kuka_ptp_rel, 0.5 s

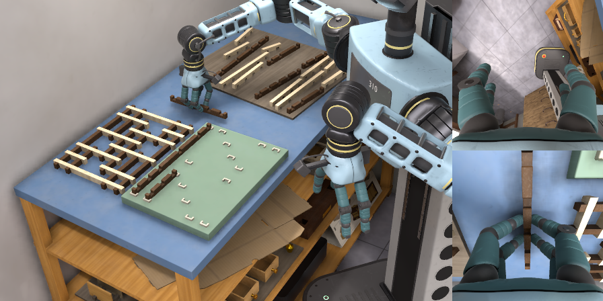R joints 75 87 -85 95 -92 80 149, 415 -495 831, 0 0 -100, 77 63 0, 6, tips 18 -11 130, 19 11 130, -19 11 130, -19 -12 130. L joints 140 79 -106 118 -64 115 -46, 342 328 1086, 0 0 -100, 0 -100 0, 112, tips 19 65 131, 19 -65 131, -19 -65 131, -19 65 131. Torso joints 623. Base. Camera 770 1152 1911, -20 -77 -60, -95 29 -6

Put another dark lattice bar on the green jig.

R: PTP_REL {A1 2.21, A2 -1.72, A3 3.60, A4 5.45, A5 -0.01, A6 5.69, A7 -8.30}
R: GRIP(0.0)
L: PTP_REL {A1 -0.03, A2 -0.05, A3 -0.01, A4 -0.05, A5 -0.01, A6 -0.02, A7 -0.01}
